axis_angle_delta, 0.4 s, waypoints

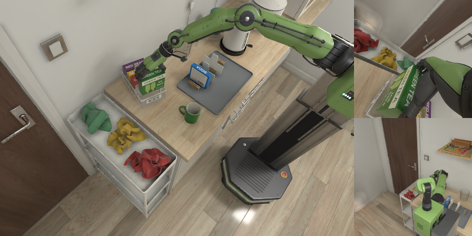R 449 -734 209, -3 -19 -98, 96 -28 3, 96, tips 15 -23 117, 22 116 117, 5 115 120, -13 112 118. Base. Camera 979 -217 1049, -44 -27 -85, -66 75 10

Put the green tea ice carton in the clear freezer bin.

position: 0.0 0.0 -4.0; rotation: 0.62 -0.36 0.69 0.8; thumb: -0.2 0.3 0.1; index: -0.1 -1.3 0.5; middle: 0.0 -0.6 0.1
base: 0.0 0.0 0.0
